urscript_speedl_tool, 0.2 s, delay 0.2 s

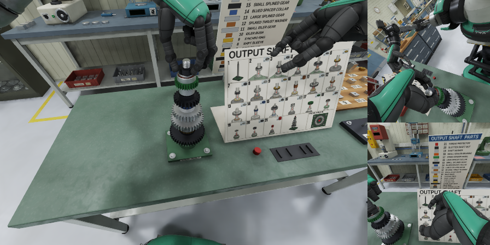R 200 132 290, -61 79 7, 10 -1 99, 32, tips 16 15 125, 15 79 126, 6 44 74, -10 40 66, -21 39 60. L 1 137 280, 1 100 0, -91 1 40, 25, tips 26 -29 123, 23 -68 125, 5 -71 125, -10 -40 62, -21 -40 56. Base. Camera 432, -2 75 66, 100 3 0

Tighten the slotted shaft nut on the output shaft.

speedl(in_tool([0.000, 0.000, 0.000, 0.00, 0.00, 0.00]), a=5) # right
rq_move(171) # right
set_thumb([0.000, 0.000, 0.000]) # right
set_index([0.000, 0.000, 0.000]) # right
set_middle([0.000, 0.000, 0.000]) # right
set_ring([0.000, 0.000, 0.000]) # right
set_little([0.000, 0.000, 0.000]) # right
speedl(in_tool([0.001, 0.001, 0.000, 0.02, 0.00, -2.13]), a=5) # left
rq_move(177) # left
set_thumb([0.000, 0.000, 0.000]) # left
set_index([0.000, 0.000, 0.000]) # left
set_middle([0.000, 0.011, -0.001]) # left
set_ring([0.000, 0.000, 0.000]) # left
set_little([0.000, 0.000, 0.000]) # left
set_base([0.000, 0.000, 0.00])
